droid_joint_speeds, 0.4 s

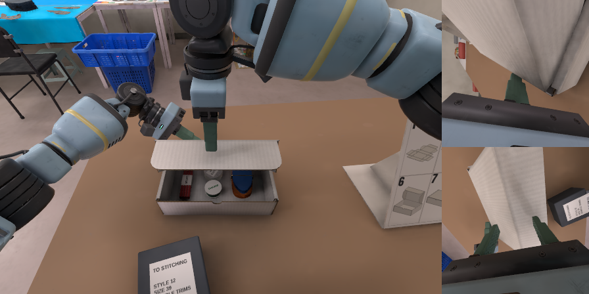R joints 130 9 -81 85 98 -100 -12, 497 16 235, 1 1 -100, -100 1 -1, 68. L joints 97 21 -61 52 -67 78 -165, 630 73 71, -14 -79 -59, 1 60 -80, 0. Torso joints 353. Base. Head 0 47. Camera 212 -1 493, 68 0 -73, 0 -100 0

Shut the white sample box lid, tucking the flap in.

[-0.14, -0.03, -0.07, 0.09, -0.12, 0.11, 0.09, 0.39, -0.02, 0.03, 0.00, 0.07, 0.00, -0.02, 0.03, 1.00, 0.000, 0.000, 0.000, 0.000, 0.00, 0.00]
